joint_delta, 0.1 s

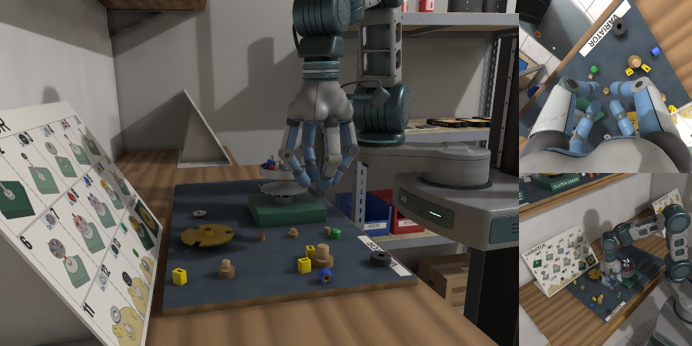R joints 35 -77 7 108 1 66 43, 448 134 992, 0 -1 -100, 100 -1 0, 30, tips 0 -24 157, 25 0 158, 0 24 157, -24 0 157. Torso joints 573. Base. Camera 693 725 1154, -23 -94 -24, -97 24 -2

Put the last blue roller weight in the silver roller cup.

R471492601420494475535499t500499500i500500499m500500500r500500500 T499 B500500500
